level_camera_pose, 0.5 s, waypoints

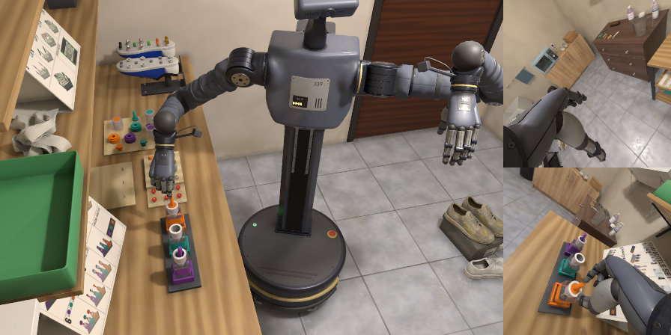R -250 1011 987, -1 100 -6, -2 -6 -100, 14, tips 15 27 124, 15 67 126, 6 44 74, -10 41 66, -21 39 59. L 499 713 866, 0 100 0, 15 0 99, 96, tips 15 12 123, 21 -106 124, 4 -106 125, -13 -107 122, -28 -104 102. Base. Camera 1184, 1 68 74, 100 -1 0
R438753497499600494498494400014t500500500i500500500m500500500r500500500l500500500 L625678466500600500515500599096t500500500i500500500m500500500r500500500l500500500 B500500500

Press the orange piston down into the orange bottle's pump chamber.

R438758499500600495498495400014i499500500 L625678467
